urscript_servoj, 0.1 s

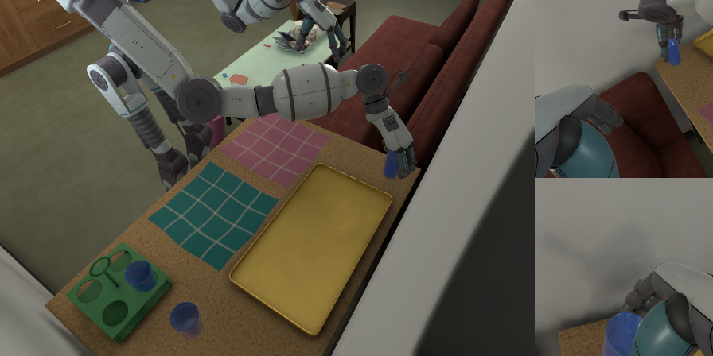R joints 61 2 -41 62 -7 -78 88, 907 0 70, 20 17 -96, 68 -73 1, 79, tips 22 8 153, 30 108 155, 6 107 155. L joints 22 28 -7 134 20 -97 24, 550 241 197, 0 0 -100, -100 0 0, 119, tips 21 14 152, 30 -130 154, 6 -130 154. Torso joints 525. Base. Camera 898 -771 811, -31 56 -77, 89 46 -2
servoj([1.0668, 0.0342, -0.7184, 1.0800, -0.1174, -1.3666, 1.5402]) # right
rq_move(86) # right
set_thumb([0.022, 0.008, 0.153]) # right
set_index([0.030, 0.108, 0.155]) # right
set_middle([0.006, 0.107, 0.155]) # right
servoj([0.3922, 0.4928, -0.1301, 2.3320, 0.3457, -1.6877, 0.4249]) # left
rq_move(0) # left
set_thumb([0.021, 0.014, 0.152]) # left
set_index([0.030, -0.130, 0.154]) # left
set_middle([0.006, -0.130, 0.154]) # left
set_torso([0.525])
set_base([0.000, 0.000, 0.0000])

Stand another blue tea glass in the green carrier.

servoj([1.0666, 0.0342, -0.7180, 1.0809, -0.1178, -1.3665, 1.5399]) # right
rq_move(104) # right
set_thumb([0.022, 0.013, 0.153]) # right
set_index([0.030, 0.105, 0.155]) # right
set_middle([0.006, 0.102, 0.155]) # right
